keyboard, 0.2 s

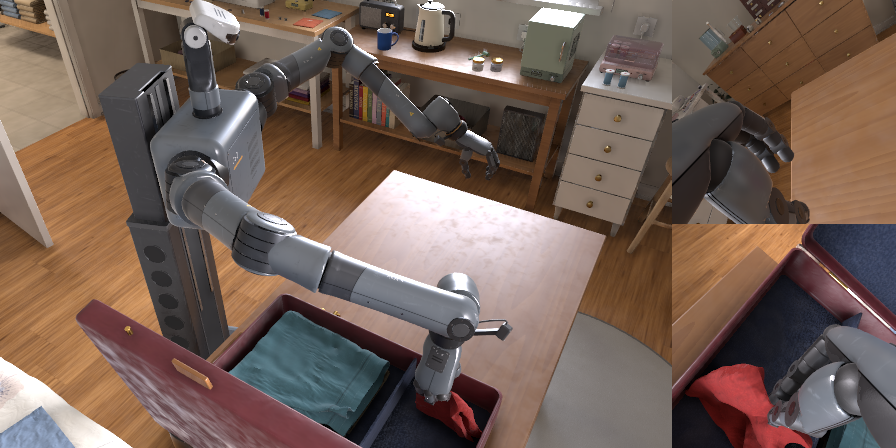R 191 918 646, 18 94 30, -52 35 -78, 0, tips 16 38 125, 24 51 125, 6 50 126, -13 47 121. L 403 913 1392, 13 99 -3, -96 13 24, 41, tips 17 -18 124, 26 -75 124, 6 -75 124, -15 -75 121. Base. Camera 1054, -1 62 79, 100 2 0

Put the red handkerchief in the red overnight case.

R> a4 f6 s4
